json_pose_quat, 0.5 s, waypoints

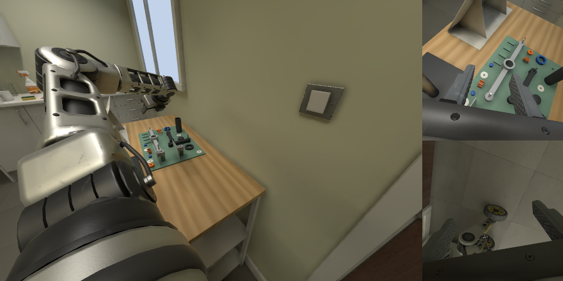R 100 -500 791, 0 0 -100, -87 -50 0, 110. L 228 797 1081, -25 77 -59, 95 30 0, 51. Base. Head 55 30. Camera 91 74 1293, 50 71 -50, 82 -57 0
{"right": {"position": [0.100, -0.500, 0.791], "rotation": [0.001, 0.866, -0.500, 0.001], "gripper": 0.110}, "left": {"position": [0.228, 0.797, 1.081], "rotation": [0.368, -0.526, -0.718, -0.268], "gripper": 0.051}, "base": [0.000, 0.000, 0.000], "head": [0.960, 0.522]}

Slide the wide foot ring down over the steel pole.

{"right": {"rotation": [0.001, 0.866, -0.500, 0.000]}, "left": {"position": [0.229, 0.797, 1.081], "rotation": [0.368, -0.526, -0.718, -0.267]}, "base": [0.126, -0.003, -0.048]}
